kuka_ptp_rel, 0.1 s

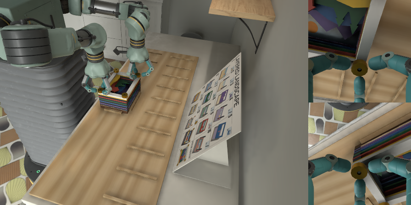R joints 110 27 -112 126 -107 83 -140, 377 -96 918, 0 0 -100, 86 51 0, 30, tips 0 -23 133, 20 12 132, -20 12 132. L joints 81 20 -75 99 -144 129 164, 484 57 918, 0 0 -100, -68 73 0, 30, tips 0 23 132, 20 -12 133, -20 -12 133. Torso joints 322. Base. Camera 770 -735 1499, -19 73 -66, 96 28 3

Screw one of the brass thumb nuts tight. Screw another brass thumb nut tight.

L: PTP_REL {A1 -0.08, A2 -0.03, A3 0.11, A4 -0.01, A5 -0.18, A6 0.16, A7 -0.13}
L: GRIP(30.7)
